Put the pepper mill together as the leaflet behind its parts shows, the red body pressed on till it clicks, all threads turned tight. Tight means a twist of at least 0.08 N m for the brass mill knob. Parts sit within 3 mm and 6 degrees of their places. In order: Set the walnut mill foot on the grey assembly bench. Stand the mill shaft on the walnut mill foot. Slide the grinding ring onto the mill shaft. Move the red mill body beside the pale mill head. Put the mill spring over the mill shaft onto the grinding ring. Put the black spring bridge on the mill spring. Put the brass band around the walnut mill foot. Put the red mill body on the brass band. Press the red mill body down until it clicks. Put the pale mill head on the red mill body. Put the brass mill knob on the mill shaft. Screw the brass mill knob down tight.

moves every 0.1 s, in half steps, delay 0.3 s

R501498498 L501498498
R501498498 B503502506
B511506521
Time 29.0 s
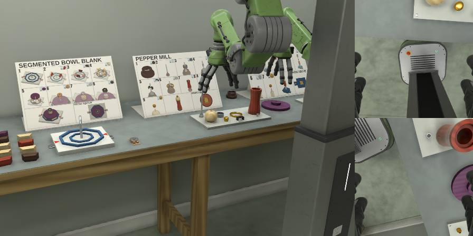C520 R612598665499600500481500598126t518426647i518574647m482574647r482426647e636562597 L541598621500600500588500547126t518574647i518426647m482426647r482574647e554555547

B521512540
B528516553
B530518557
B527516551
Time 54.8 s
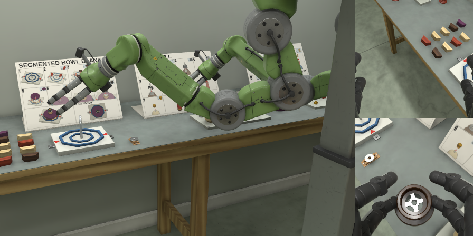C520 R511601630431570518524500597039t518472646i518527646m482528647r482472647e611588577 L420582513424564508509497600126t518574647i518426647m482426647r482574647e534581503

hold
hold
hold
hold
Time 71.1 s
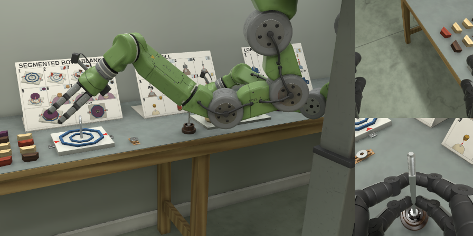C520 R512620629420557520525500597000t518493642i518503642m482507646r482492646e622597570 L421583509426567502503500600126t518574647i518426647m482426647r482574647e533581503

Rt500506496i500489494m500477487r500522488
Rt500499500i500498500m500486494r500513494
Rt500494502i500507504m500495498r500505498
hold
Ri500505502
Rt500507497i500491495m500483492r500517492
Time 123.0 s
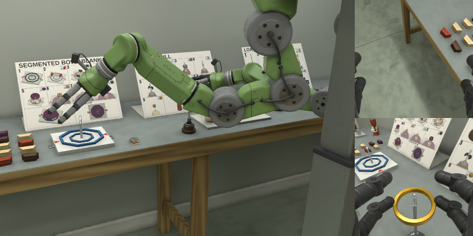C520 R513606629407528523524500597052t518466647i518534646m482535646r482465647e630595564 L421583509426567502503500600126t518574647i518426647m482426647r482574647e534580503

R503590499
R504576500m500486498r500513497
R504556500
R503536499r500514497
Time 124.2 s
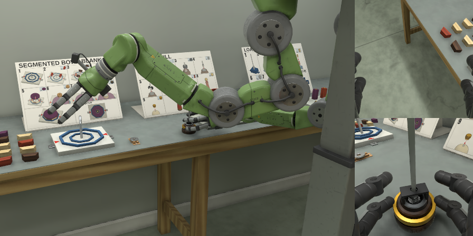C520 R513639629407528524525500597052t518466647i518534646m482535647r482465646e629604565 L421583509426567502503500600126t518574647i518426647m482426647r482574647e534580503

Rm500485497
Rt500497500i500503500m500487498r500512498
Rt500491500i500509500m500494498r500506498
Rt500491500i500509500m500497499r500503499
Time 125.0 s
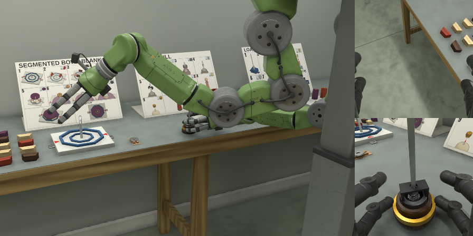C520 R513639629407528524525500597070t518457647i518543646m482536646r482464646e629604565 L421583509426567502503500600126t518574647i518426647m482426647r482574647e534580503

Rm500503500r500498500
Rm500505500r500497501
Rm500505500r500495501
Rm500504500r500495500
hold
Rr500498500
hold
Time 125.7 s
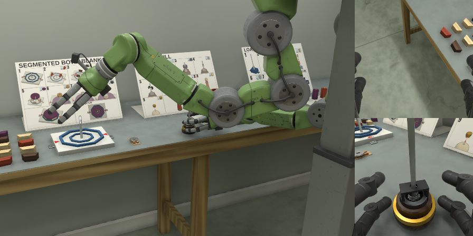C520 R513639629407528524525500597070t518457647i518543646m482541646r482460647e629604565 L421583509426567502503500600126t518574647i518426647m482426647r482574647e534580503

hold
R523486494
R546474490
R559462486
R555452486501500498500t500502500i500499500m500499500r500502500
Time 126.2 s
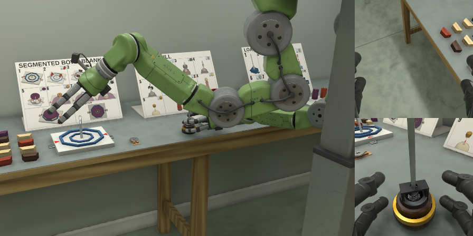C520 R513639629407528524525500597070t518457647i518543646m482543646r482456647e630604564 L421583509426567502503500600126t518574647i518426647m482426647r482574647e534580503

R537434490499498493500t500504500i500494500m500494500r500506500
R514418498497498489500t500501500i500499500m500499500r500502500
R505410512496500487500
R509414527496500482500t500499500
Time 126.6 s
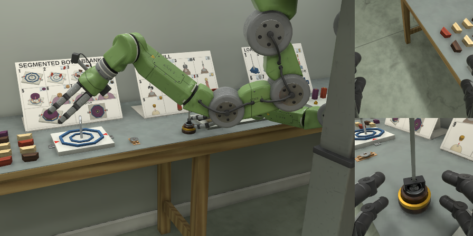C520 R524631626407529524525500597069t518458647i518543646m482542646r482457647e638602558 L421583509426567502503500600126t518574647i518426647m482426647r482574647e534580503

R520428553495500479500
R531442579495500479500
R539462594495500479500
R542476603495500479500
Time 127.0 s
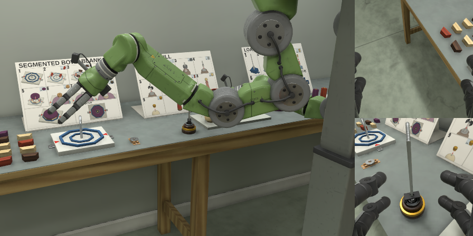C520 R526614629411540522524500597067t518458647i518541646m482541646r482459647e634595562 L420583509426567502503500600126t518574647i518426647m482426647r482574647e534580503

R543486603495500479500
R542486605497502480500
R542488603497502480500
R542490598496500482500
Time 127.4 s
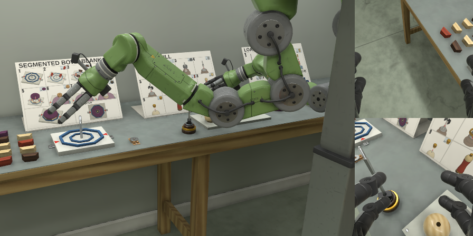C520 R532608646417551520524500597067t518458647i518542646m482541646r482459647e628591572 L421583509426567502503500600126t518574647i518426647m482426647r482574647e534580503

R537490585497500485500
R529492567497502487500
R517496536
hold
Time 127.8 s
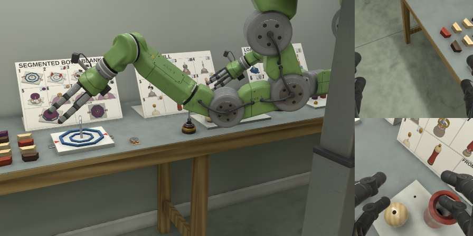C520 R542606670425563518524501597067t518458647i518542646m482541646r482459647e622581593 L421583509426567502503500600126t518574647i518426647m482426647r482574647e534580503

hold
hold
R501498498
hold
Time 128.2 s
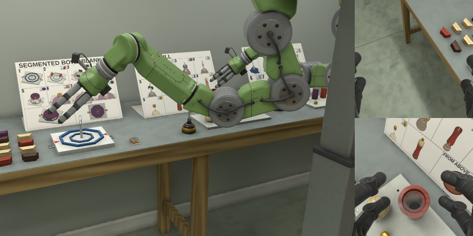C520 R545606677428567518524500597067t518458647i518542646m482541646r482459647e621579596 L421583509426567502503500600126t518574647i518426647m482426647r482574647e534580503

R500500500
hold
R501498498
hold
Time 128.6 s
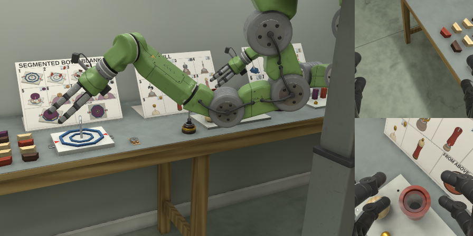C520 R545605677428567518525500597067t518458647i518542646m482541646r482459647e621579596 L421583509426567502503500600126t518574647i518426647m482426647r482574647e534580503

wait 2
R497514501
R493528501
R493534501501500498500
R496528500
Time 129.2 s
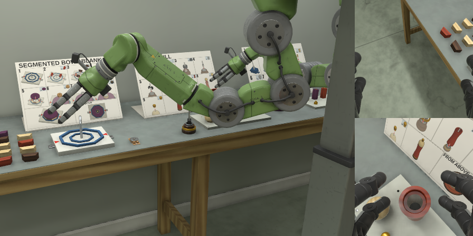C520 R544606677428567518525500597067t518458647i518542646m482541646r482459647e621579597 L421583509426567502503500600126t518574647i518426647m482426647r482574647e534580503

R500524500
R503520499
R503512499
hold
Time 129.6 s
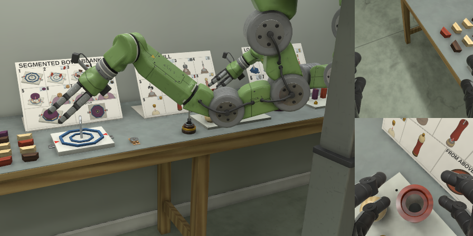C520 R543612677428567518524500597067t518458647i518542646m482541646r482459647e620581596 L421583509426567502503500600126t518574647i518426647m482426647r482574647e534580503

hold
Rt500503500i500497500m500497500r500503500
Rt500508500i500492500m500491500r500508500
Rt500512500i500488500m500488500r500512500
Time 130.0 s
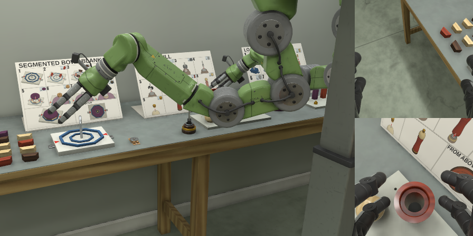C520 R543615677428567518525500597067t518458647i518542646m482541646r482459647e621581596 L421583509426567502503500600126t518574647i518426647m482426647r482574647e534580503

Rt500504500i500494500m500495500r500506500
Rt500510498i500484497m500485497r500516497
Rt500517495i500475492m500473492r500527492
Rt500521493i500471489m500467488r500533488
Rt500495502i500509503m500496501r500503500
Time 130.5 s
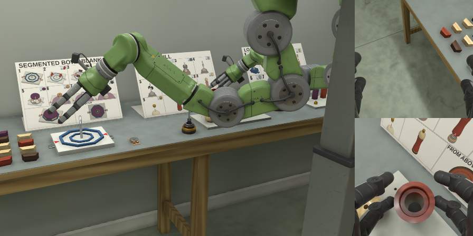C520 R543615677428567518525500597048t518468647i518532646m482534646r482467647e621581596 L421583509426567502503500600126t518574647i518426647m482426647r482574647e534580503

hold
Rt500487504m500495501r500504500
Rm500493500
Rr500506499
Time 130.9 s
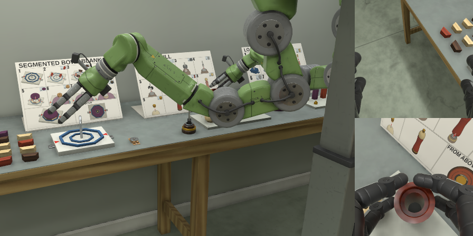C520 R543615677428567518525500597021t518479644i518516643m482533647r482468647e621581596 L421583509426567502503500600126t518574647i518426647m482426647r482574647e534580503

Rm500492499r500507499
R501496498m500491498
R501480494r500508499
R497462487m500490498r500509499
R490442468m500490498r500510499
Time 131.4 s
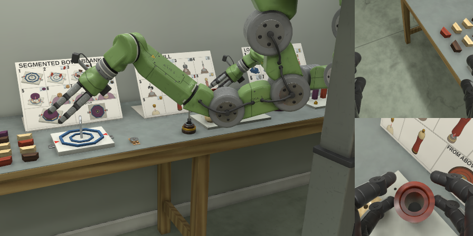C520 R543615677428567519525499597042t518471646i518529646m482533648r482467647e621581596 L421583509426567502503500600126t518574647i518426647m482426647r482574647e534580503

R484434444m500489498r500511498
R478426430r500512498
R476424425m500488497
R474424424r500513497
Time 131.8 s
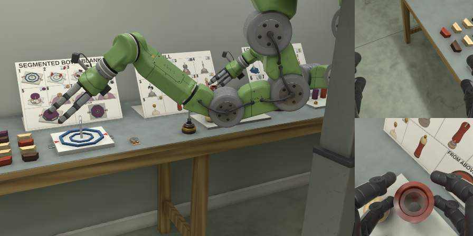C520 R542608675428567519525500597042t518471646i518529646m482532647r482467647e621580594 L421583509426567502503500600126t518574647i518426647m482426647r482574647e534580503

R474422424m500487497
R475422422m500487497r500514497
R475422422m500486497r500515497
R475424422r500515496
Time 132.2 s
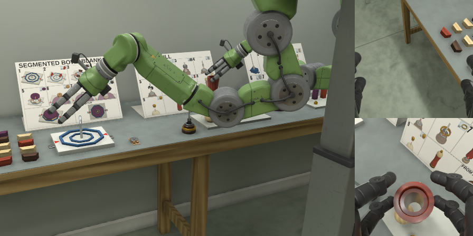C520 R536591658428567519525499597042t518471646i518529646m482532647r482467647e620577585 L421583509426567502503500600126t518574647i518426647m482426647r482574647e534580503

R472422423m500485496r500516496
R468426423
R461432428m500484496r500517496
R452452444
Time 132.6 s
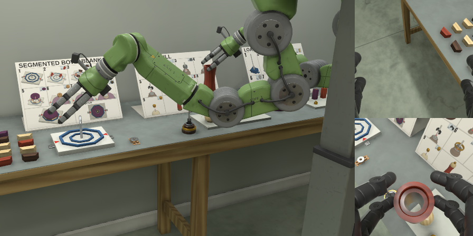C520 R531576642428567519525499597042t518471646i518529646m482532647r482468647e619572579 L421583509426567502503500600126t518574647i518426647m482426647r482574647e534580503

R447474463m500483496r500518495
R452498484r500519495
R460510499m500482496
R478510504r500519495
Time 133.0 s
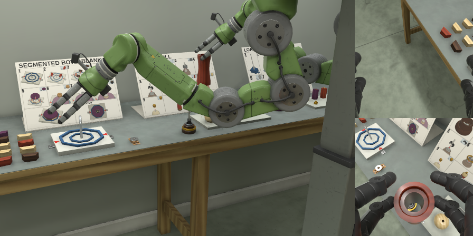C520 R521564629428567519525499597042t518471646i518529646m482532647r482468647e613567577 L421583509426567502503500600126t518574647i518426647m482426647r482574647e534580503

Rm500481495r500520494
Rm500480495
Rr500521494
Rm500479495
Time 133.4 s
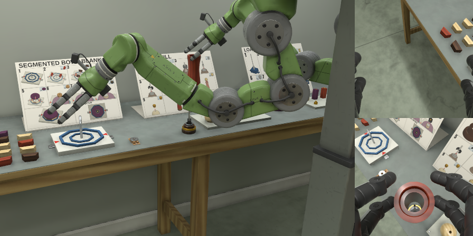C520 R513566629429567518525500597042t518471646i518529646m482532647r482468647e610567579 L420584509426567502503500600126t518574647i518426647m482426647r482574647e534580503

Rr500522494
Rm500478494
Rr500523494
R505498498m500477494
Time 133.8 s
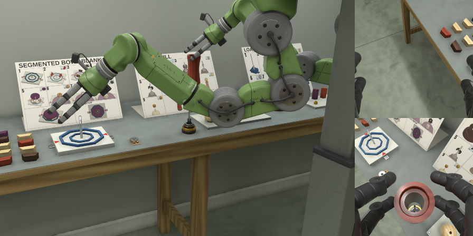C520 R514566628428567518525500597042t518471646i518529646m482532647r482468647e610567578 L421583509426567502503500600126t518574647i518426647m482426647r482574647e534580503

hold
Rm500476494r500524493
hold
Rm500475493r500525493
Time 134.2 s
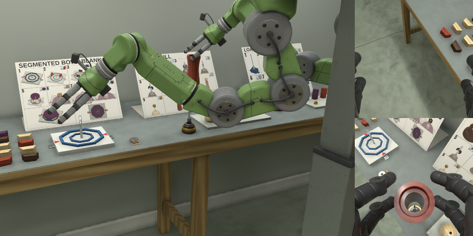C520 R514566628428567518525500597042t518471646i518529646m482532647r482468647e610567578 L420583509426567502503500600126t518574647i518426647m482426647r482574647e534580503

hold
Rm500474493r500526493
hold
Rm500473492r500527492
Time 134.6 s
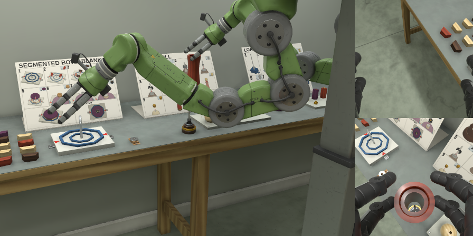C520 R514566628428567518525500597042t518471646i518529646m482532647r482468647e610567578 L421583509426567502503500600126t518574647i518426647m482426647r482574647e534580503

hold
Rm500472492
Rr500528492
Rm500471492
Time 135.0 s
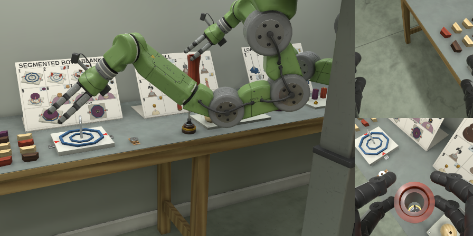C520 R514566628428567518525500597042t518471646i518529646m482532647r482468647e610567578 L421583509426567502503500600126t518574647i518426647m482426647r482574647e534580503

R500502500m500471491
R489516503r500529491e490514506 Le500498500
R484534505m500470491r500530491
R488554505
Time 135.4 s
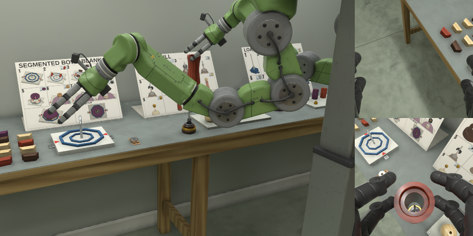C520 R514566628428567518525500597042t518471646i518529646m482532647r482468647e610567578 L420583509426567502503500600126t518574647i518426647m482426647r482574647e534580503

R497568501m500470490
R503584499m500469490r500531490
R505590498
R505592498r500532490
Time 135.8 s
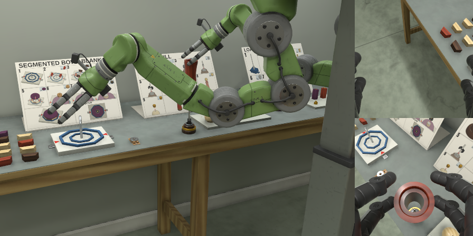C520 R511572630428567518524500597042t518471646i518529646m482531647r482468647e609570579 L420583509426567502503500600126t518574647i518426647m482426647r482574647e534580503

R505590498m500468489
R503584499r500533489
R503572499m500467489
R503552499499500502500
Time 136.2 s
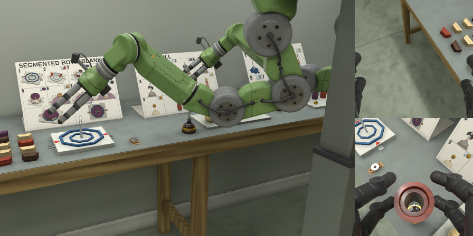C520 R511591629428567518524500597042t518471646i518529646m482531647r482468647e613579576 L421583509426567502503500600126t518574647i518426647m482426647r482574647e534580503

R505534498r500534489
R504520500m500466488
R503516499r500535488
R503514499
